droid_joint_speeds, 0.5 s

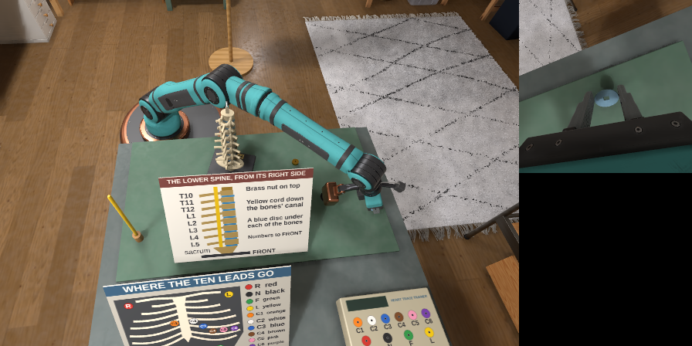R joints -89 45 49 16 66 139, 28 1085 44, -25 35 -90, 81 58 0, 40. Base. Camera 672 1024 989, -45 -29 -84, -60 80 4

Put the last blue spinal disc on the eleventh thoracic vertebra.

[0.05, 0.00, -0.18, 0.12, 0.76, -1.39, 0.68, 0.000, 0.000, 0.000]
